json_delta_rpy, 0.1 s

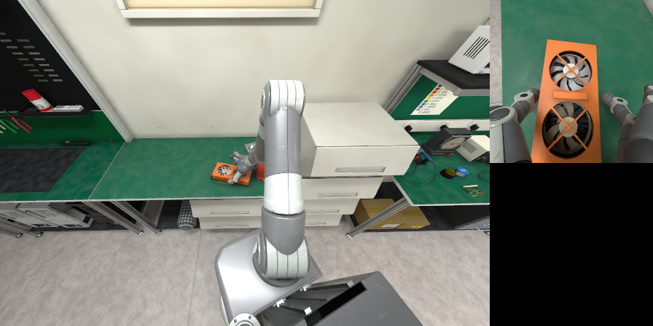R 593 -42 876, 40 43 -81, 80 -59 9, 115, tips 0 -70 175, 30 125 157, 0 68 178, -30 125 157. Camera 11 127 1693, 58 -25 -77, -39 -92 0

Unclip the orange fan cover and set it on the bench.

{"arm": {"position": {"x": 0.1, "y": 0.0, "z": -1.1}, "grip": 0.70, "thumb": {"thumb_x": 0.0, "thumb_y": 2.9, "thumb_z": 1.0}, "index": {"index_x": 0.0, "index_y": -2.1, "index_z": 1.1}, "middle": {"middle_x": 0.0, "middle_y": -4.2, "middle_z": 1.0}, "ring": {"ring_x": 0.0, "ring_y": -2.1, "ring_z": 1.1}}}
